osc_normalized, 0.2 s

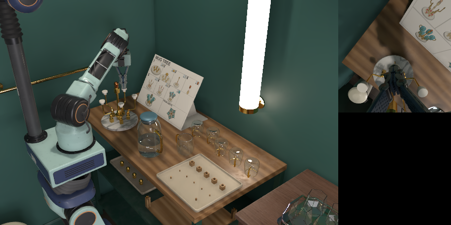R 505 455 982, -1 -1 -100, 84 -54 -1, 0. Base. Camera -392 -1197 1894, 51 70 -51, 80 -59 -2

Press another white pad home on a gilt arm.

[0.003, 0.005, -0.083, 0.000, 0.000, 0.000, 1.00, 0.000, 0.000, 0.000]
